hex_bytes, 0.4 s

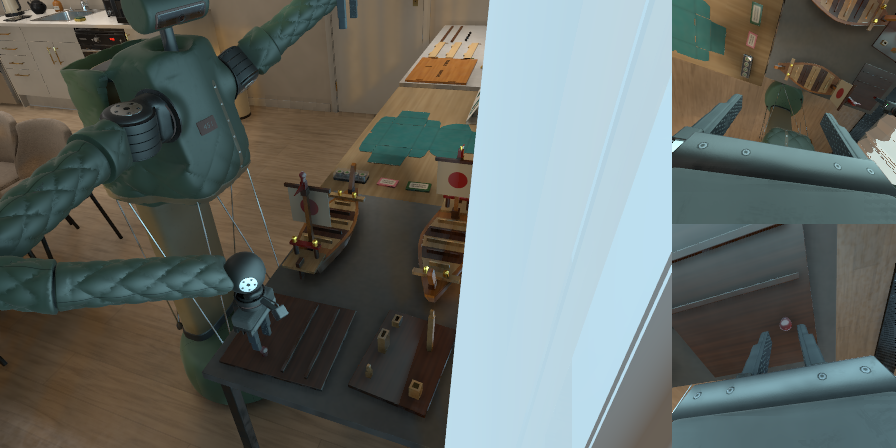R -241 839 723, 0 100 1, -37 1 -93, 37. L 12 284 1344, 0 100 0, -26 0 -96, 110. Camera 907, -5 58 81, 100 8 0

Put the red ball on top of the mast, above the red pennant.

7FE80F9927DF81281DA988057FD802800800800000
